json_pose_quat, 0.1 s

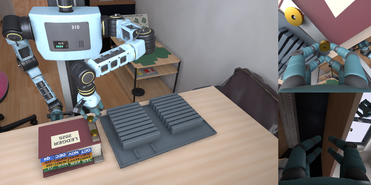R 267 -111 622, 98 15 13, -15 12 98, 16, tips 19 -16 131, 19 17 131, -19 16 131, -19 -16 131. L 467 74 856, -12 8 -99, -56 -83 0, 20, tips 19 18 130, 19 -18 131, -19 -5 128, -19 7 128. Base. Camera 1111 73 1438, -77 23 -59, 25 97 6
{"right": {"position": [0.267, -0.111, 0.622], "rotation": [0.530, 0.394, 0.527, 0.535], "gripper": 0.016, "thumb": [0.019, -0.016, 0.131], "index": [0.019, 0.017, 0.131], "middle": [-0.019, 0.016, 0.131], "ring": [-0.019, -0.016, 0.131]}, "left": {"position": [0.467, 0.074, 0.856], "rotation": [0.021, -0.954, 0.290, 0.069], "gripper": 0.020, "thumb": [0.019, 0.018, 0.130], "index": [0.019, -0.018, 0.131], "middle": [-0.019, -0.005, 0.128], "ring": [-0.019, 0.007, 0.128]}, "base": [0.000, 0.000, 0.000]}

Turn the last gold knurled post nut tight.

{"right": {"gripper": 0.017, "index": [0.019, 0.016, 0.131]}, "left": {"position": [0.469, 0.075, 0.856], "rotation": [0.026, -0.932, 0.356, 0.067], "gripper": 0.006, "thumb": [0.019, 0.006, 0.126], "index": [0.019, 0.002, 0.122], "middle": [-0.019, 0.004, 0.123], "ring": [-0.019, -0.003, 0.123]}}
